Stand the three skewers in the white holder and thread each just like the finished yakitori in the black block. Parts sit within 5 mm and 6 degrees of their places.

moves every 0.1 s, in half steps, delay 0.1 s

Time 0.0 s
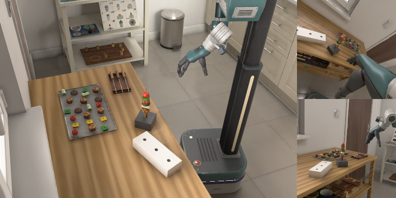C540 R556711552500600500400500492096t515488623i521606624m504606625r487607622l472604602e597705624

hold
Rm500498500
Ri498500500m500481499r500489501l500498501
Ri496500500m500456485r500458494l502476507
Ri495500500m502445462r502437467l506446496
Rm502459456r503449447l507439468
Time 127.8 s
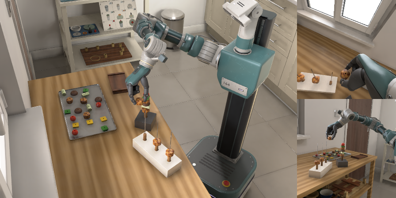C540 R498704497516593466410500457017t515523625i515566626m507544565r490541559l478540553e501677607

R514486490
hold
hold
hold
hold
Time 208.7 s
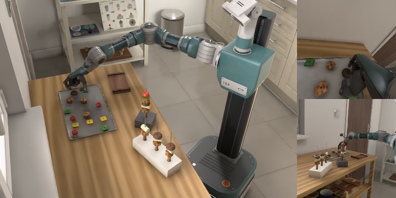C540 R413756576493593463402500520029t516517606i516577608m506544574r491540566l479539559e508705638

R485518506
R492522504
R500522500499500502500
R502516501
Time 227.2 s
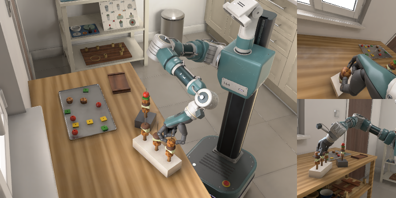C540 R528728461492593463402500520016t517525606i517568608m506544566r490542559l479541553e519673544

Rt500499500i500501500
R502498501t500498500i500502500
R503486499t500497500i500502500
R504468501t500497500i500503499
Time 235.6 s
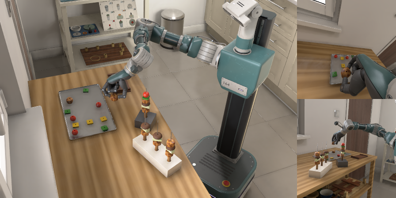C540 R471723522492594466401496513016t517525606i517567608m506544566r490541559l478540553e501690619

R580444432501496503500
R582446431
R580446430500496500500
R582450432e514450420
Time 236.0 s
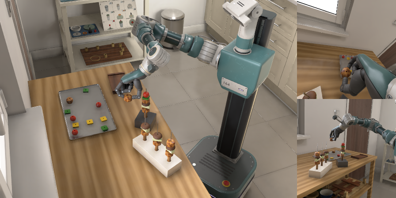C540 R487712508492594467401495511016t517525606i517567608m506544566r490541559l478540553e500679603

R582456432e521450418
R584468431498504499500e523456413
R585482429497508497500e526466410
R582496432493510496500e527476412
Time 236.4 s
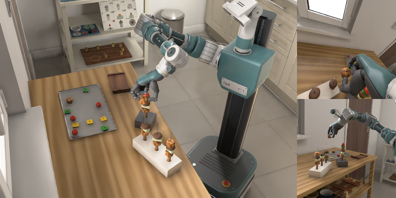C540 R504704494492594467401496512016t517525606i517567608m506544566r490541559l478540553e504669586

R572506442493510496500e526486422
R554506459495510496500
R537504472497506497500
R519502487
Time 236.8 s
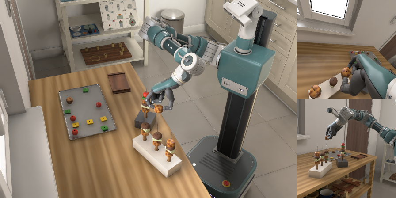C540 R517705482492593464402500520016t517525606i517567608m506544566r490541559l478540553e510664568

R508500496498500499500
hold
hold
hold
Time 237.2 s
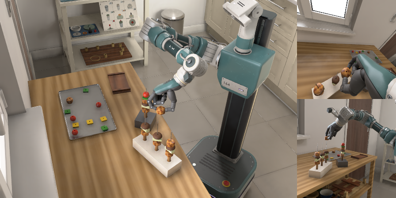C540 R518705482493593463402500520016t517525606i517567608m506544566r490541559l478540553e510664567

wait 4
R500500494
R498500487
R493502477
R493504470
R494508475
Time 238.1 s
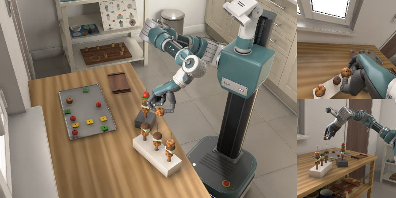C540 R517705479493593463402500520016t517525606i517567608m506544566r490541559l478540553e511665565

R497510484
R500512494
R503518499
R504528501
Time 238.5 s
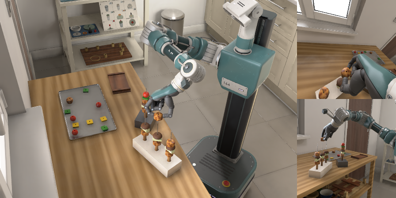C540 R516708475493593463402500520016t517525606i517567608m506544566r490541559l478540553e511666562

R504540501e495512496
R504554499e494518494
R504564499e492524491
R504564501
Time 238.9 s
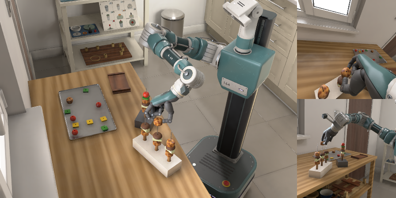C540 R516716475493593463402500520016t517525606i517567608m506544566r490541559l478540553e510669562

R502552501
R504534501
R502518501
hold
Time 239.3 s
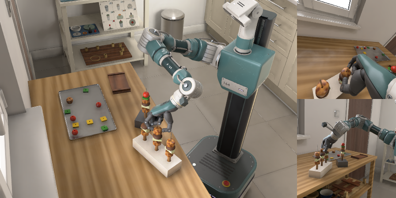C540 R516727475493593463402500520016t517525606i517567608m506544566r490541559l478540553e509674560

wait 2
Ri500497499
R504500501t500501500i500499500
Rt500499500i500501500
R502498501t500498500i500501500
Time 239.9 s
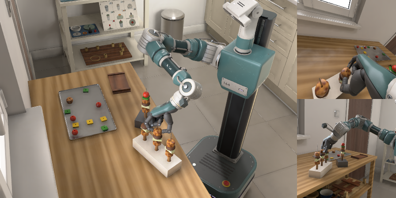C540 R516728475493593463402500520016t517525606i517568608m506544566r490541559l478540553e508674560

R503486499t500497500i500502500
R502468501t500497500i500502500
R505444504501500503500t499495500i499506500m500500501r500500501l500500501
R504424512503498503500t499497500m500500505r500500503l500500502e509464516
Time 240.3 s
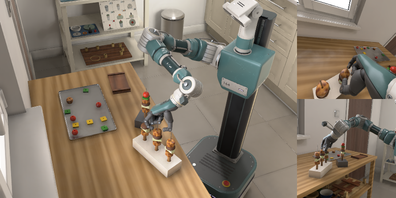C540 R516724475493593463402500520021t517521606i517570608m506544566r490541559l478540553e509673561

R506416525504494506500m500500506r500500504l500500503e509458528
R501424542508488507500m500500506l500500503e502464545
R481446557510484508500t501500500m500500504r500500502
R458468564510482508500r500500502l500500502
